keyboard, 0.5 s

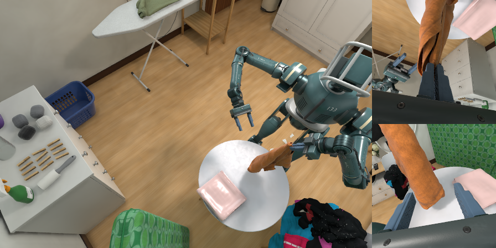R 368 1077 560, 33 38 -86, -93 0 -36, 65. L 523 923 374, -46 84 28, -53 -1 -85, 3. Base. Camera 2134, 2 88 47, 100 -2 0

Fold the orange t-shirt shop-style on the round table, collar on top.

R> d7 f17 s1 k8 l3 L> d2 r6 k4 e4 l5 z2
